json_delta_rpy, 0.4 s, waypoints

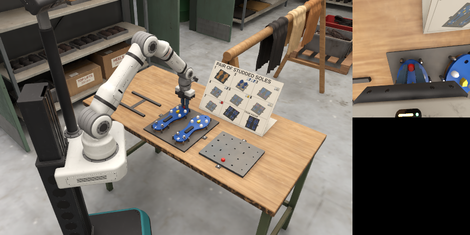R 525 366 32, 1 1 -100, 64 -77 0, 18. Base. Camera 228 -1059 1022, 14 79 -59, 99 -17 0

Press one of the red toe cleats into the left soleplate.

{"arm": {"position": {"x": 0.2, "y": 0.1, "z": -0.3}, "rotation": {"roll": 0.0, "pitch": 0.4, "yaw": 0.0}, "grip": 0.30}, "base": {"forward": 0.1, "left": 0.0, "turn_left": 0.0}}
